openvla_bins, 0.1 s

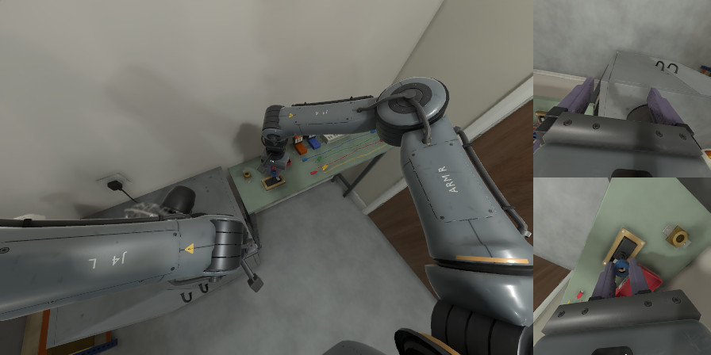R 32 -22 746, 0 52 85, -93 -32 19, 27. L -75 235 530, 0 52 85, -90 38 -23, 94. Camera 711, 0 -52 -85

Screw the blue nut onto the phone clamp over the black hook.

128 129 129 128 128 128 1 128 128 128 128 128 128 255
